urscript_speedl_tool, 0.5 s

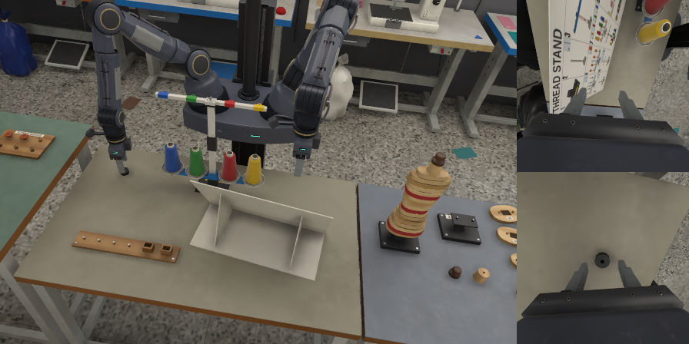R -443 1052 1084, 0 100 0, -12 0 99, 56. L 167 781 836, 0 100 0, 14 0 99, 60. Base. Camera 1099, 4 70 71, 100 -6 0

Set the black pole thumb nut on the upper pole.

speedl(in_tool([-0.002, -0.003, 0.030, 0.00, 0.00, 0.00]), a=5) # right
rq_move(125) # right
speedl(in_tool([0.000, 0.000, 0.000, 0.00, 0.00, 0.00]), a=5) # left
rq_move(115) # left
set_base([0.000, 0.000, 0.000])
